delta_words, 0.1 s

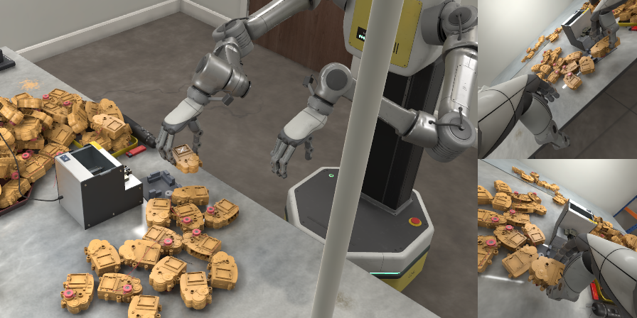R -77 1023 1422, 9 99 -7, -86 4 -51, 54, tips 13 15 134, 25 85 135, 7 86 135, -12 84 131. L 199 963 1334, 6 100 2, 78 -6 62, 82, tips 11 -2 134, 25 -100 136, 7 -100 136, -11 -101 131. Camera 1116, 4 59 81, 100 -7 0

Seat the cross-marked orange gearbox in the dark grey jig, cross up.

R left 34 down 3 near 21 tipaway 4 ccw 4 tipleft 5 close 16t503535492i499481497m500489498r500496499 L right 0 tipaway 0 open 1t500499500i500500500m500500500r499500500
